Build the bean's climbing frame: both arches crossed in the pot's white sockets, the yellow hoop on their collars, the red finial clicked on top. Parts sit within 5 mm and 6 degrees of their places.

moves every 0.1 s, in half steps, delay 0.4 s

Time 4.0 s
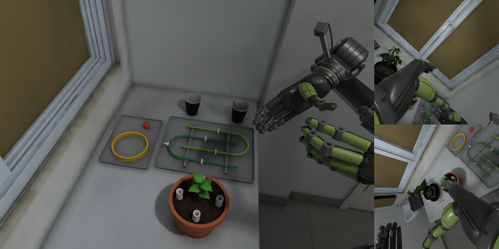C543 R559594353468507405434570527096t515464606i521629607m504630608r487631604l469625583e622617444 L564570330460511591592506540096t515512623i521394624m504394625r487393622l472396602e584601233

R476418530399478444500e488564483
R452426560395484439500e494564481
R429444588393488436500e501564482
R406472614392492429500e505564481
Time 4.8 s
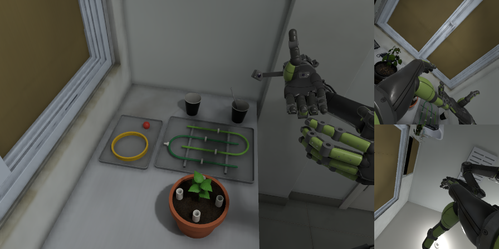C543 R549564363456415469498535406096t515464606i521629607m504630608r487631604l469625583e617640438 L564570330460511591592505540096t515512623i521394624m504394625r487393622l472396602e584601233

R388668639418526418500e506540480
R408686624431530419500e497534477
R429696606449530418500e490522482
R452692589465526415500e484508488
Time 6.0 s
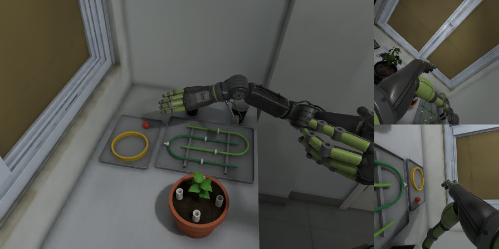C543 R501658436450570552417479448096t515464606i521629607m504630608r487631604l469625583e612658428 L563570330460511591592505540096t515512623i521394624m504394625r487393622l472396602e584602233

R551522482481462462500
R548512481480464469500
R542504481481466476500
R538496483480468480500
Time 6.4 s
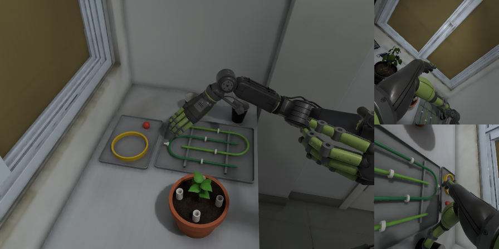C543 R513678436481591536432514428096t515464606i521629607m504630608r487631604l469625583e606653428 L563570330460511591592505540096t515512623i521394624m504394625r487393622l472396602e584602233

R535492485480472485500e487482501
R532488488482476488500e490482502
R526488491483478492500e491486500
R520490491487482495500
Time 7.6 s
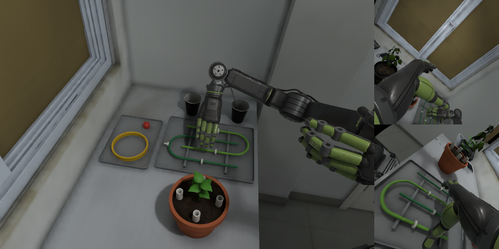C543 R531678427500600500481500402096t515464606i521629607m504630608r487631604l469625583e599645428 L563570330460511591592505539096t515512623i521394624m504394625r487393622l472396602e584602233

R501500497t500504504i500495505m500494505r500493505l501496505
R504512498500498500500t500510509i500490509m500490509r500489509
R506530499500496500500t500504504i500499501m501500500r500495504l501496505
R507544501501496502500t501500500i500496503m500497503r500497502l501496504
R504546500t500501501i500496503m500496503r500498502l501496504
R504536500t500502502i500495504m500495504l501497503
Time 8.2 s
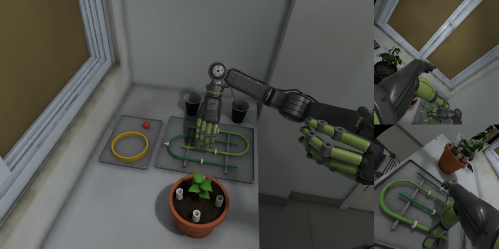C543 R530679427500600500481500402096t515466608i521627610m504627611r487627607l470623586e599645428 L563570330460511591592505540096t515512623i521394624m504394625r487393622l472396602e584602233

R504522498t500503502m500497502
R501510497t500503502
Ri500497501m500498501
R502496499t500501500i500500499m500500501
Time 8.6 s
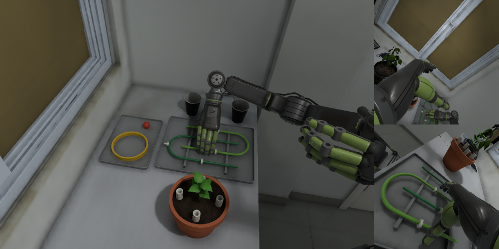C543 R531688427500600500483500401096t515470613i521621615m504621616r487622612l471618591e600648427 L563570330460511591592505540096t515512623i521394624m504394625r487393622l472396602e584602233

Ri500501500m500501500
Rm500501500
hold
hold
hold
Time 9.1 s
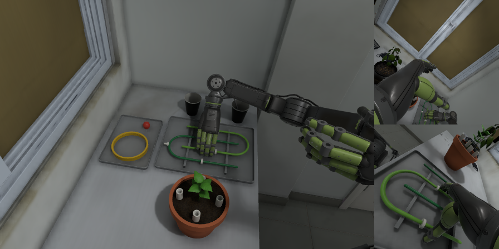C543 R531691428499600500483500401096t515474615i521618616m504620617r487621613l472617592e600649426 L563570330460511591592505540096t515512623i521394624m504394625r487393622l472396602e584602233

hold
R503494497
hold
hold
R504496498
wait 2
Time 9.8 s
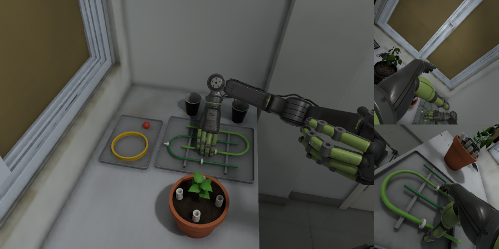C543 R531691427499600500483500401096t515474615i521620616m504620617r487621613l472617593e600649426 L563570330460511591592505540096t515512623i521394624m504394625r487393622l472396602e584602233

Rt496502502i501497502m500496503r499497503
Rt497509505i501492503m499492502r499492503
Rt497512506i502492503m499492502r497492503
Rt495510504i502492503m499492502r498492503
Rt496517506i502492503m499494502r499492503
Rt494518505i502492503m499493502r499492502
Rt491518504i503492502m499492501r499492502
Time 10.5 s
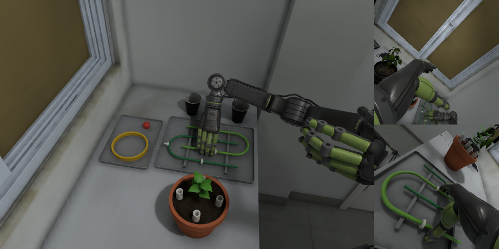C543 R532690427499600500483500401096t512477617i522616618m504616619r487617616l472617593e601649427 L563570330460511591592505540096t515512623i521394624m504394625r487393622l472396602e584602233

Rt488519503
Rt489519503i502493502
Rt495519505
hold
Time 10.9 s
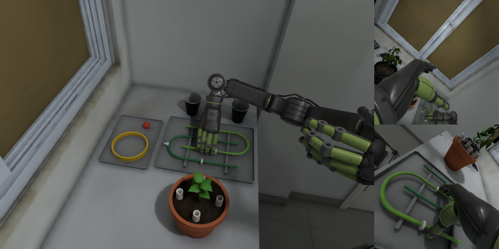C543 R532690427499600500483500401096t508482620i524612619m503610621r485611617l471617593e601649427 L563570330460511591592505540096t515512623i521394624m504394625r487393622l472396602e584602233

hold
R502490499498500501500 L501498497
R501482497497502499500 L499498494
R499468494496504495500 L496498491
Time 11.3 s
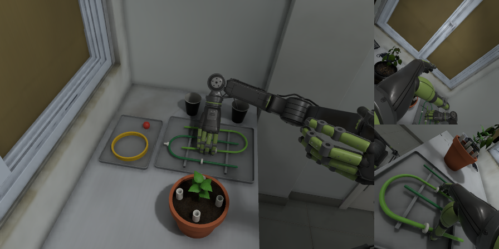C543 R532690427499600500483500401096t498481617i525609620m502609621r485612617l471617593e601649427 L563570330460511591592505540096t515512623i521394624m504394625r487393622l472396602e584602233

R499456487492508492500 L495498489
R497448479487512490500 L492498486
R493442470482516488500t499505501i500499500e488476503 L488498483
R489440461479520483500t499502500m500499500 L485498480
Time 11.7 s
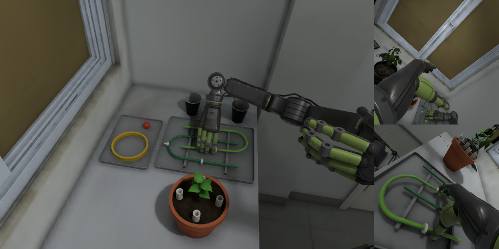C543 R531689427500600499483499402096t498482618i525608620m502608621r485611617l471617593e600649427 L563570329460511591592505539096t515512623i521394624m504394625r487393622l472396602e584602233

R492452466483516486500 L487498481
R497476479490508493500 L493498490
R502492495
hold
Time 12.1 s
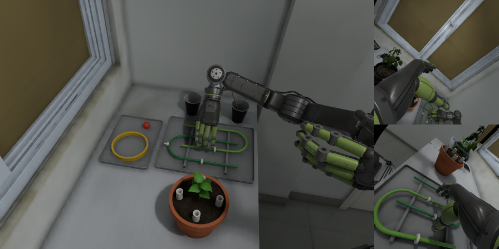C543 R530678423507599489474491404088t497500623i526604622m502603622r485604619l471617593e598645427 L561570327460511591592505539096t515512623i521394624m504394625r487393622l472396602e584603230

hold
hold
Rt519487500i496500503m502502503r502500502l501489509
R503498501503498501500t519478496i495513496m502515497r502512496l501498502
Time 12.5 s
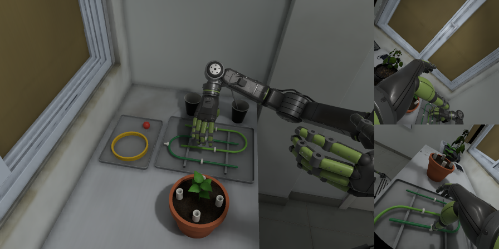C543 R529672418512597481466486407086t496501623i526604621m502602622r485604619l471617593e596644426 L558570325460511591592505539096t515512623i521394624m504394625r487393622l472396602e585605228

R504500505503496503500t512476492i496515494m501517495r502513495l501502498e503490507
R503500507504496505500t504484492r501512494l500505496e502488510
R503502512505494507500i500505497m500505497r501507497l500504497e502492505
R504504514507492506500
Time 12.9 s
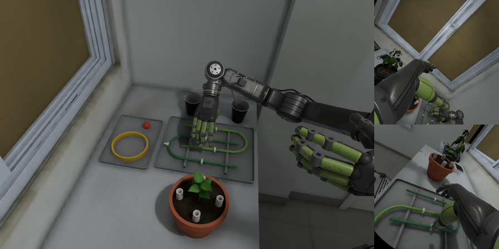C543 R529672418512597481466486407087t497501623i526604622m502602622r485604619l471616593e596644426 L558570325460511591592505539096t515512623i521394624m504394625r487393622l472396602e585605228

R505506515510490507500r500501499
R505506517510488509500
R506506519510486509500t498501499
R504506520510488509500t500500499
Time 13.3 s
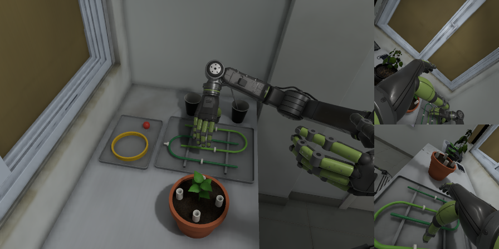C543 R529673420510598484469488406096t514475616i521619617m504619618r487618614l472615594e596642427 L558570325460511591592505539096t515512623i521394624m504394625r487393622l472396602e585605228

R505506517508490508500
R505504515508490508500t501500500
R503504512507492506500
R503502507506494504500
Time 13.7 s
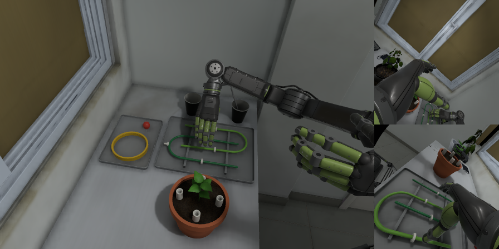C543 R530675425505600492479493402096t515474615i521619616m504620617r487620613l472616594e597641428 L558570325460511591592505539096t515512623i521394624m504394625r487393622l472396602e585605228

R504500505
R503498503501498502500
R503498501501500502500
hold
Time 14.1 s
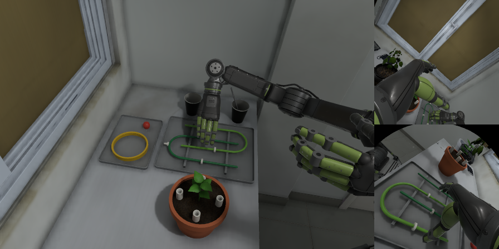C543 R530677429501600498486498401096t515474615i521619616m504620617r487620613l472616594e597640428 L558570325460511591592505539096t515512623i521394624m504394625r487393622l472396602e585605228

hold
hold
hold
R501514497
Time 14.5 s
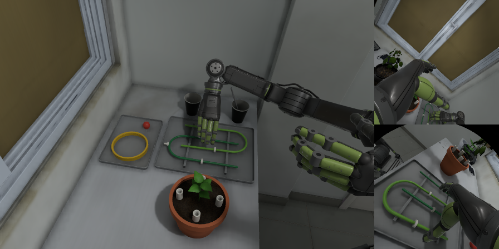C543 R530677430499600500488500401096t515475615i521619616m504620617r487620613l472616594e597640429 L558570325460511591592505539096t515512623i521394624m504394625r487393622l472396602e585605228

R501534497
R503548497
R504550498500498500500
R502538499
R502522499
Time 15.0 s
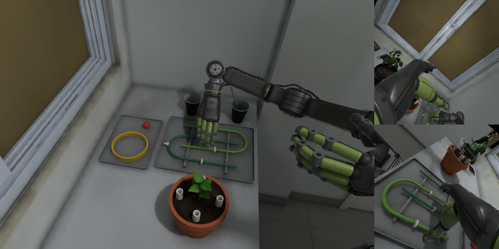C543 R530679430499600500488500401096t515475615i521619616m504620617r487620613l472616594e598641428 L558570325460511591592505539096t515512623i521394624m504394625r487393622l472396602e585605228

R504510498
R504500498
hold
hold
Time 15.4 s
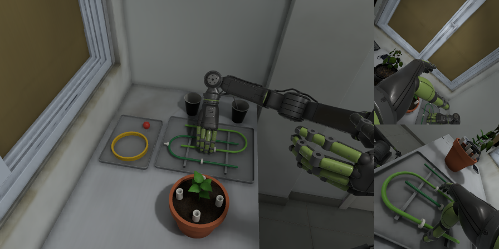C543 R530690430499600499488499401096t515475615i521619616m504620617r487620613l472616594e597644427 L558570325460511591592505540096t515512623i521394624m504394625r487393622l472396602e585605228

hold
Rt494503502i501497502m500497503r499496503
Rt495510505i501492503m500492502r499492503
Rt495509505i502492504m499492503r497492503
Rt495511504i502492503m499492502r498492503
Rt495519506i502492503m499494502r499492502
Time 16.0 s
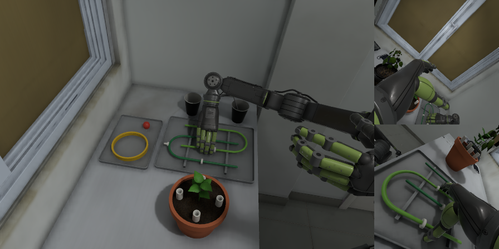C543 R530691430499600500488500401096t515475615i521619616m504620617r487620613l472616594e598645427 L558570325460511591592505539096t515512623i521394624m504394625r487393622l472396602e585605228

Rt492520505i502492503m500494502r498492502
Rt492520504m500493501r498492502
Rt492522504m500493501
Rt495521505i501494502m500494501r499494502l500501499
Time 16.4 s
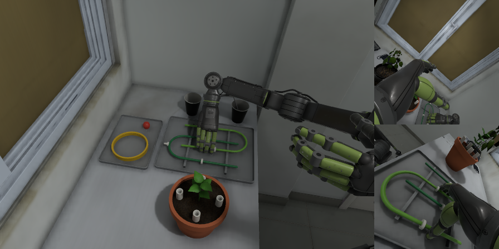C543 R530691430499600500488500401096t507481619i523613619m503611620r485612617l472616594e598645427 L558570325460511591592505539096t515512623i521394624m504394625r487393622l472396602e585605228

Rt499521505r499493502
hold
hold
R501490497500502500500 L501498497
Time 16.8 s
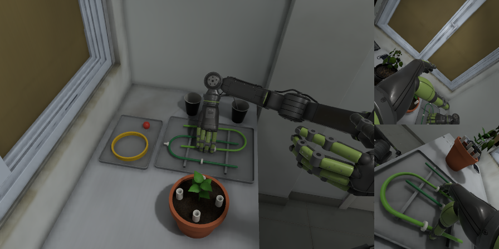C543 R530691430499600500488500401096t501482618i524612620m503609621r485612616l472616594e598645427 L558570325460511591592505539096t515512623i521394624m504394625r487393622l472396602e585605228

R501482497499502498500 L500498496
R501468493496504495500 L499498492
R499456487493508494500 L496498491
R497446477489514490500 L493498488
R494440467483518486500 L492498486
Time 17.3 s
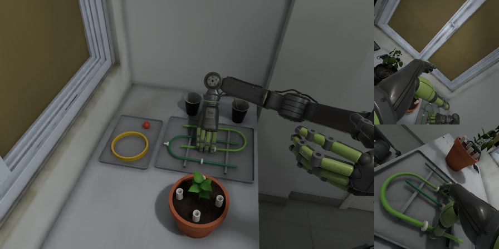C543 R530691430500600499488499401096t501483618i524612620m503610621r485612616l472616594e598645427 L558570325460511591592505539096t515512623i521394624m504394625r487393622l472396602e585605228

R492440458479518483500 L490498482
R491440454478520484500 L487498481
R490440452477522482500 L487496480
R491442454477522482500 L484496479
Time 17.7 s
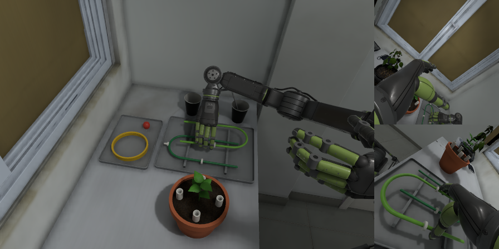C543 R530682427505600494481495402096t501483618i524612620m503610621r485612616l472616594e596642426 L557570324460511591592505539096t515512623i521394624m504394625r487393622l472396602e585606227

R491442454477522482500 L482498475
R492444451477522482500 L481498471
R492444451477522482500e499504498 L481498471
R492444453477522482500 L481498471
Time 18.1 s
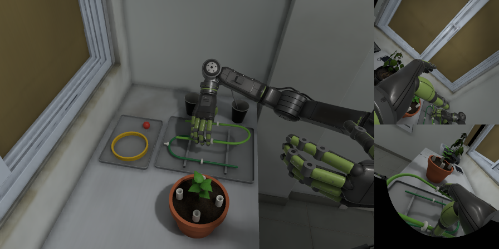C543 R528671418514597478467484407096t501483618i524612620m503610621r485612616l472616594e592641424 L554570321460511591592506539096t515512623i521394624m504394625r487393622l472396602e586608224

R492444453477522482500 L482498473
R492444453477520482500 L485498476e512502482
R492444453477520482500 L488498477e511500484
R492444451477522482500 L489498479
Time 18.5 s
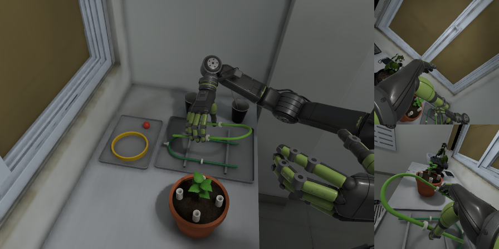C543 R525656406522587456447473419096t501483618i524612620m503610621r485612616l472616594e591642423 L549570315460511591592505539096t515512623i521394624m504394625r487393622l472396602e588611219

R492444451477522482500 L490498482
R494446452477522482500 L494498485
R494448452475522483500 L496498486
R494456452475522483500 L498498490
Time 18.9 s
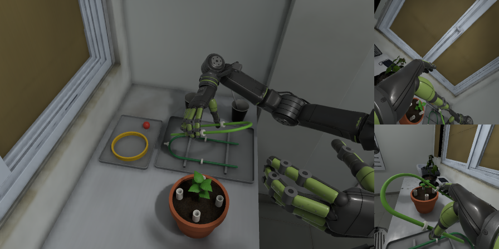C543 R523644395525574438431468434096t501483618i524612620m503610621r485612616l472616594e591644422 L544570310460511591592505539096t515512623i521394624m504394625r487393622l472396602e591612215

R494468452477522482500 L499498492
R495478454477522482500 L499498494
R495490454477522482500 L501498497
R494498452477522482500
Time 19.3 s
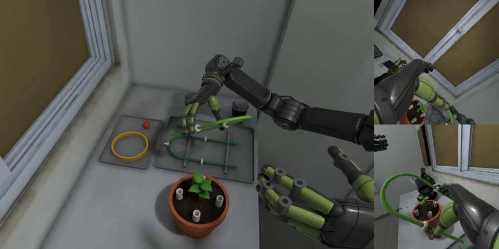C543 R521633385523561424419468451096t501483618i524612620m503610621r485612616l472616594e593648421 L542570307460511591592505539096t515512623i521394624m504394625r487393622l472396602e592613213

R496502451477520482500
R497502453477520482500
R497502453477522482500
R496502451477522482500e523526497
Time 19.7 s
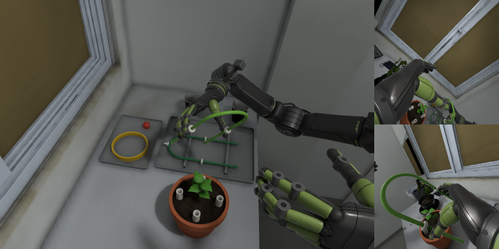C543 R519627375516543411408473471096t501483618i524612620m503610621r485612616l472616594e596655419 L541570306460511591592505539096t515512623i521394624m504394625r487393622l472396602e592614213

R496502451479522481500e518522496
R497502453479520483500e516522491
R498502455480518485500
R498502461483516486500
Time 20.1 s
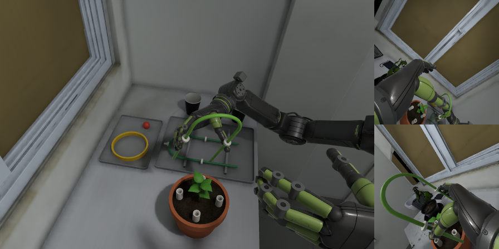C543 R517627364506524403402483490096t501483618i524612620m503610621r485612616l472616594e601663417 L541570306460511591592505539096t515512623i521394624m504394625r487393622l472396602e592614213

R501498473487512490500
R502498484491508495500
R500498491
hold
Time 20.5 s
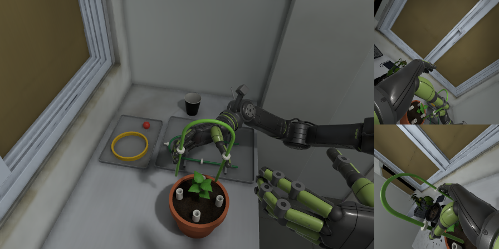C543 R515627354492508401400497508096t501483618i524612620m503610621r485612616l472616594e605668415 L541570306460511591592505539096t515512623i521394624m504394625r487393622l472396602e592614213

R504496498
hold
hold
hold
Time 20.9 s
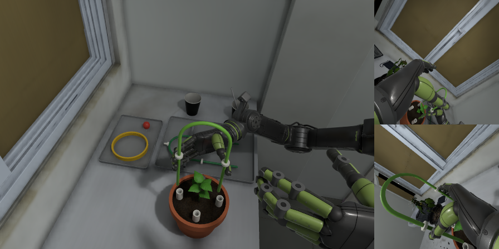C543 R514627349484500401401504516096t501483618i524612620m503610621r485612616l472616594e606670413 L541570306460511591592505539096t515512623i521394624m504394625r487393622l472396602e592614213

hold
hold
L505496496
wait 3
R507502495497500499500
R511508491497502497500
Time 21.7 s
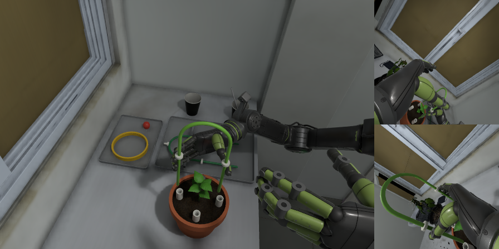C543 R514627349484500401401504516096t501483618i524612620m503610621r485612616l472616594e606670413 L541570306460511591592505539096t515512623i521394624m504394625r487393622l472396602e592614213

R509512492
R507512495499502498500
R503506497
hold
hold
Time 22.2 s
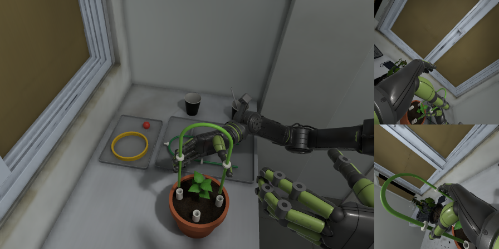C543 R515628348484498401401505516096t501483618i524612620m503610621r485612616l472616594e607671413 L541570306460511591592505539096t515512623i521394624m504394625r487393622l472396602e592614213

hold
hold
R504498498i501496501m500496501r499495501
R504502498499500503500
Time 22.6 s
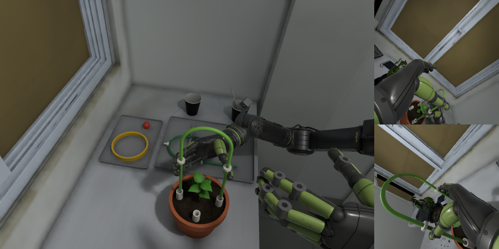C543 R515630347483498402402506517096t501483618i524612620m503610621r485612616l472616594e608672413 L541570306460511591592505539096t515512623i521394624m504394625r487393622l472396602e592614213

R504506498m500495501
R504508498t500511503i500495502
R504506498
R502508499r500495502
R502508499
R501508497
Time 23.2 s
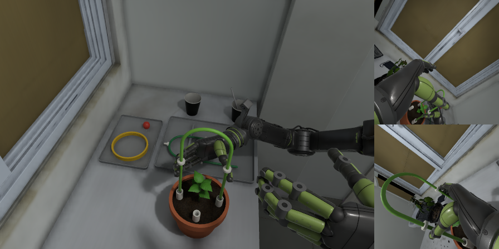C543 R515631347483498402402505517096t501484619i524613619m503611621r485613616l472616593e609673412 L542570306460511591592505539096t515512623i521394624m504394625r487393622l472396602e592614213

R503508497502500499500
R504510498
R504508498
R502508499
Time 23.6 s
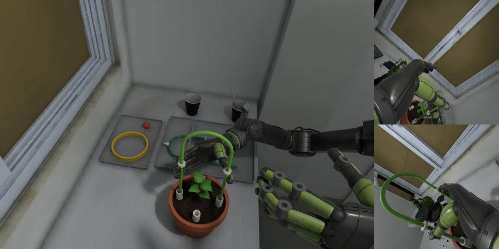C543 R516633347483497402402505517096t501483618i524612619m503610621r485613616l472616594e610673412 L542570306460511591592505539096t515512623i521394624m504394625r487393622l472396602e592614213

R502508499
R504508498
R503508497
R503508497
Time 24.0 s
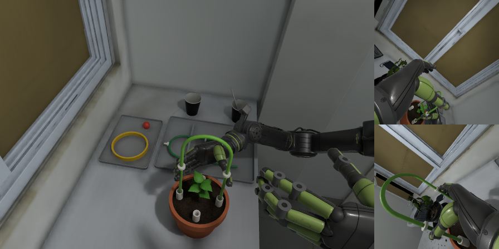C543 R516636347483498402402505517096t500483618i524612619m503610621r485613616l472616594e611674412 L541570306460511591592505539096t515512623i521394624m504394625r487393622l472396602e592614213

R504508498
R504506498
R504504498
hold
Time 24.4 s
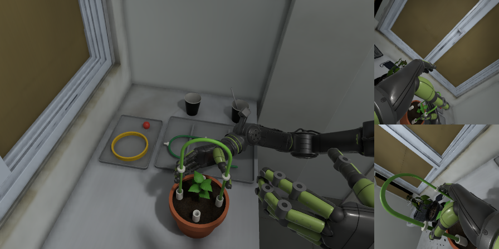C543 R515638347483498402402505517096t500483618i524612619m503610621r485613616l472616594e612675411 L542570306460511591592505539096t515512623i521394624m504394625r487393622l472396602e592614213

R502496499
hold
hold
R504498498
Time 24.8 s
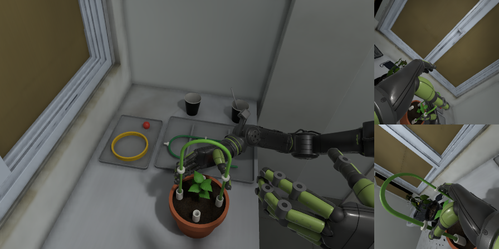C543 R516640347482498402402505517096t502483618i524612619m503610621r486613616l472616594e612675411 L542570306460511591592505539096t515512623i521394624m504394625r487393622l472396602e592614213

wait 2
R503498497t500507502i500497501m500497500r500497501
Rt500502500i500499500m500499500r500499500l500501500
R503498497t500498499i500502499m500502499r500502499l500501499
Rt499497499i500504498m500504498r500504497l500503497
Rt502492496i500507495m500507495r500507495l499505495
Rt506491496i498509494m500508495r501509495l500502498
Rt508493497i498505497m500507497r501505498
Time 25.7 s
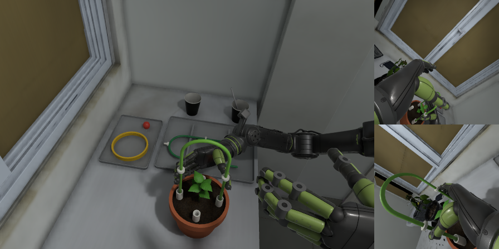C543 R515639347483498402402505517096t502483618i524612619m503610621r486613616l472616594e612675411 L541570306460511591592505539096t515512623i521394624m504394625r487393622l472396602e592614213

Rt509496499i498501500m501504499r501501501
Rt507499499m501502500r501499501
Rt502500499i499500501
Rt502500499m500501500
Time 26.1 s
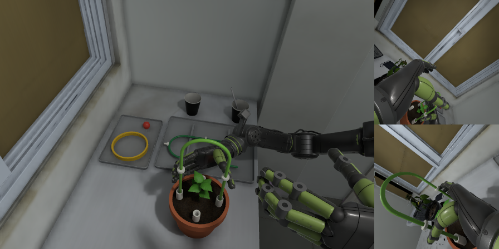C543 R516640347483498402402505517096t504475615i524620614m503618616r486621611l471620589e612675411 L542570306460511591592505539096t515512623i521394624m504394625r487393622l472396602e592614213

Ri499500500r500501500
Rt502500500
hold
hold
R504496505
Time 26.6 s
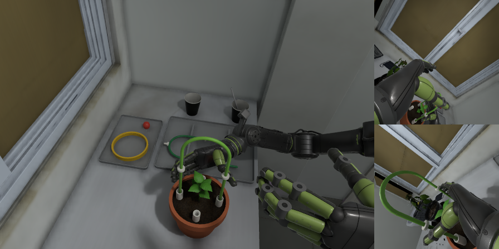C543 R516640347483498402402506517096t513472614i521622614m504622615r487622611l471619590e612675411 L542570306460511591592505539096t515512623i521394624m504394625r487393622l472396602e592614213

R505498517501500502500
R507498532503498503500
R509500540506494504500
R510500543510490509500
R509500546516486512500
R509498544520482515500
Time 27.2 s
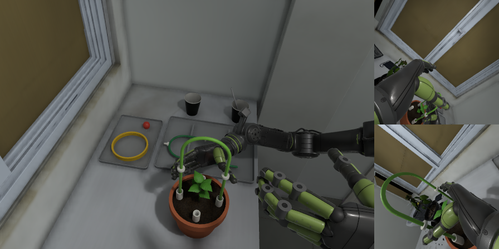C543 R516640350483498402402505517096t515472614i521621614m504622615r487623611l471619590e613675412 L542570305460511591592505539096t515512623i521394624m504394625r487393622l472396602e592614213

R509496540521480519500
R510498537524478520500
R510498537526478519500
R508498538523478518500
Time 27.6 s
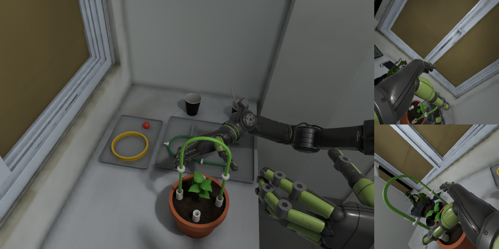C543 R518640358489506401401498510096t515472614i521621614m504622615r487623611l471619590e615672416 L542570306460511591592505539096t515512623i521394624m504394625r487393622l472396602e592614213

R508498538523478518500
R510498537524478520500
R512498536524480520500
R511500535525480517500
